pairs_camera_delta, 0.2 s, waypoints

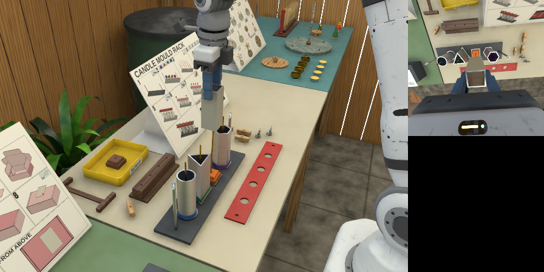R 20 -111 887, 0 84 55, 42 -50 76, 41. Base. Camera 686, 1 -84 -55

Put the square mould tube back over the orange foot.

position x=+0 y=+27 z=+18 grip=-10 | base forward=+0 left=+0 turn_left=+0.0
